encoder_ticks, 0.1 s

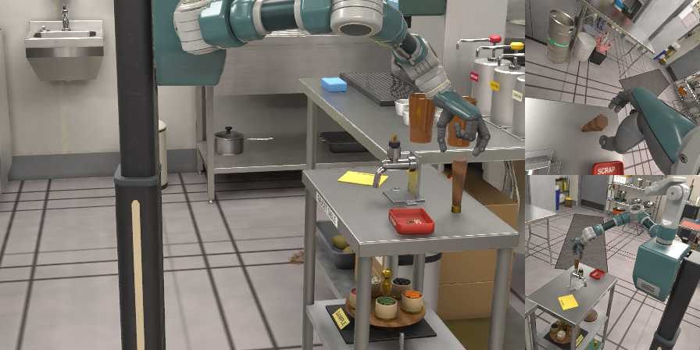R joints 103 31 -123 94 -121 61 -85, 633 -118 154, -1 0 -100, 95 -32 -1, 56, tips 15 11 124, 24 82 126, 6 82 125, -10 40 66, -22 39 59. Torso joints 780. Base. Camera 115 -1923 652, 4 95 -30, 100 -4 1
3223,2406,651,3121,671,2745,1085,56,15,11,124,24,82,126,6,82,125,-10,40,66,-22,39,59,780,0,0,2048

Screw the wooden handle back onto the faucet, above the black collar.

3219,2403,651,3117,668,2743,1088,56,15,11,124,24,82,126,6,83,125,-10,40,66,-21,39,59,780,0,0,2048
